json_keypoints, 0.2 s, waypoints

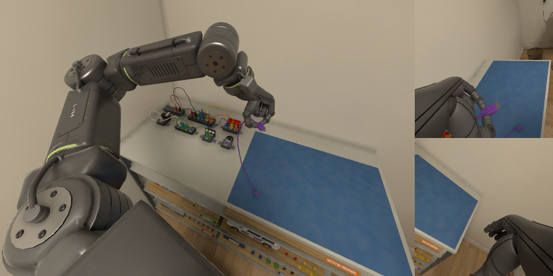R 344 -421 309, 0 0 -100, 100 1 0, 81, tips 13 -10 103, 18 89 104, 3 90 105, -11 90 102, -24 88 86. L 429 119 362, -14 -21 -97, -89 45 3, 4, tips 15 -27 91, 16 -48 92, 5 -38 53, -9 -36 47, -18 -35 43. Base. Head 37 46. Camera 117 46 622, 56 42 -72, 60 -80 0
{"right": {"points": [343.3, -421.0, 429.1, 293.6, -421.1, 308.9, 394.2, -420.3, 309.3], "thumb": [12.5, -10.4, 103.3], "index": [17.7, 89.0, 104.3], "middle": [3.3, 89.6, 105.3], "ring": [-10.5, 89.9, 102.2], "little": [-23.7, 87.9, 85.7]}, "left": {"points": [445.4, 143.8, 478.1, 417.9, 123.9, 362.3, 439.1, 113.2, 361.6], "thumb": [15.0, -27.0, 90.6], "index": [15.6, -48.4, 91.9], "middle": [5.3, -38.2, 53.4], "ring": [-8.6, -35.9, 47.0], "little": [-18.4, -34.8, 43.0]}, "base": [0.0, 0.0, 0.000], "head": [0.638, 0.799]}

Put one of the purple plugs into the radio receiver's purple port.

{"right": {"points": [343.2, -419.7, 429.6, 293.4, -420.1, 309.4, 394.0, -419.3, 309.8], "thumb": [12.5, -10.3, 103.3], "index": [17.8, 89.0, 104.3], "ring": [-10.6, 89.9, 102.2]}, "left": {"points": [461.0, 193.1, 444.0, 439.2, 175.2, 326.9, 458.4, 168.2, 326.2], "thumb": [15.0, -32.3, 89.2], "index": [16.4, -42.8, 89.3], "middle": [5.4, -37.9, 52.7], "ring": [-8.7, -36.0, 46.8], "little": [-18.1, -34.8, 43.0]}}
